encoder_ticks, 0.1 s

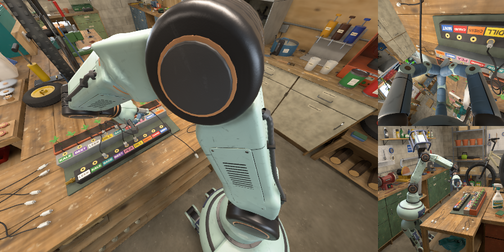R joints -31 14 101 -48 68 -4, 474 102 1102, 32 -54 -78, 59 75 -28, 1, tips 0 -9 133, 4 3 130, -8 6 133. Torso joints 267. Base. Camera 34 165 1510, 50 -37 -78, -60 -80 0
1693,2206,3192,1506,2820,2008,1,0,-9,133,4,3,130,-8,6,133,267,0,0,2048

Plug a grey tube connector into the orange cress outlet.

1691,2265,3176,1485,2785,2047,0,0,3,124,-7,-4,120,7,-4,119,267,0,0,2048
